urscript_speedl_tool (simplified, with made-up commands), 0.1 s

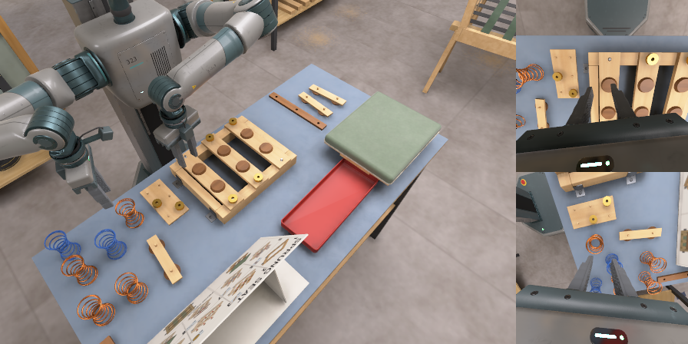R -418 714 433, 1 100 -1, 40 -1 -91, 41. L -236 780 610, 0 100 1, 60 -1 80, 41. Base. Camera 1771, -2 82 58, 100 2 0

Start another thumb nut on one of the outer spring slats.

right: speedl(in_tool([-0.149, -0.098, 0.012, 0.02, 0.01, -1.48]), a=5)
right: rq_move(173)
left: speedl(in_tool([0.019, -0.221, 0.084, 0.02, -0.02, -2.01]), a=5)
left: rq_move(173)
set_base([0.000, 0.000, 0.00])
